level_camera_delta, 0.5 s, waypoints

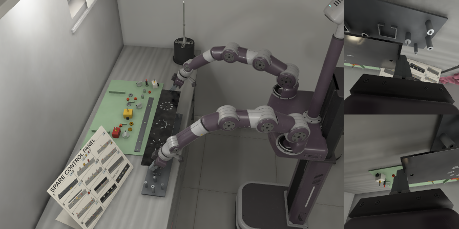R -46 1381 1663, -50 86 9, -17 1 -99, 0. L -142 1380 1059, -52 85 7, -15 -1 -99, 0. Base. Camera 2309, -2 69 72, 100 3 0

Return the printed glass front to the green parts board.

R499497494499500501500 L501498507502503499500 B505479499
